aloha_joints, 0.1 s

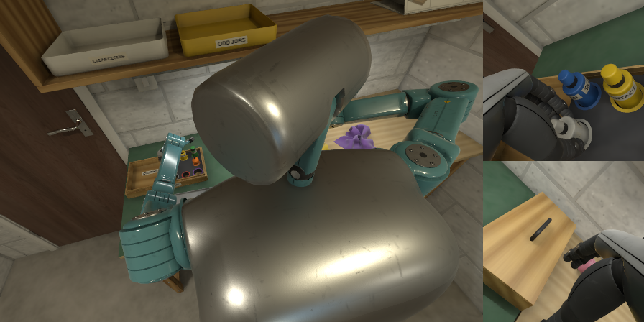R joints 98 64 -107 134 -137 69 -99, 430 -240 1004, 0 0 -100, 100 0 0, 96, tips 15 -12 123, 21 106 124, 4 106 125. L joints 45 14 -27 62 -5 -78 63, 616 302 853, -1 0 -100, -70 -71 1, 25, tips 15 -26 124, 21 -66 125, 4 -66 125. Torso joints 360. Base. Camera -124 124 1609, 65 -14 -75, -27 -96 -6
[0.791, 0.253, -0.478, 1.080, -0.079, -1.354, 1.105, 0.26, 0.015, -0.026, 0.124, 0.021, -0.066, 0.125, 0.004, -0.066, 0.125, 1.706, 1.126, -1.872, 2.338, -2.390, 1.206, -1.727, 1.00, 0.015, -0.012, 0.123, 0.021, 0.106, 0.124, 0.004, 0.106, 0.125, 0.360, 0.000, 0.000, 0.000]

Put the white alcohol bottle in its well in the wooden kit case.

[0.789, 0.249, -0.479, 1.065, -0.083, -1.337, 1.110, 0.10, 0.016, -0.041, 0.121, 0.020, -0.056, 0.122, 0.004, -0.060, 0.124, 1.706, 1.126, -1.872, 2.338, -2.390, 1.206, -1.727, 1.00, 0.015, -0.012, 0.123, 0.021, 0.106, 0.124, 0.004, 0.106, 0.125, 0.360, 0.000, 0.000, 0.000]
